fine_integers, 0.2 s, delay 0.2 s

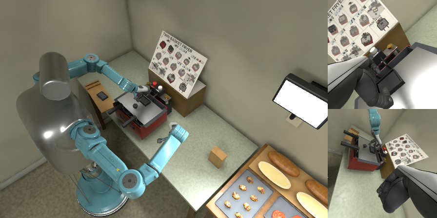R 402 -420 1131, 0 0 -100, 64 77 0, 0, tips 21 44 81, 17 48 124, 6 44 75. L 519 -2 996, 0 -1 -100, -100 -3 0, 27, tips 16 -18 106, 17 -76 107, 7 -44 63. Base. Camera -28 -849 2139, 41 47 -78, 75 -66 -1
40229,-41959,113140,-10765,-29512,24,0,2068,4395,8070,1727,4771,12447,593,4386,7467,51937,-200,99593,22555,-21803,55,2728,1596,-1794,10618,1690,-7625,10662,654,-4420,6299,0,0,0

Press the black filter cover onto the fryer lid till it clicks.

40211,-41960,113157,-10768,-29516,23,0,2061,4386,8062,1727,4846,12467,595,4386,7456,51936,-200,101993,22539,-21816,47,2669,1603,-1754,10600,1590,-7625,10762,655,-4313,7389,1,1,0
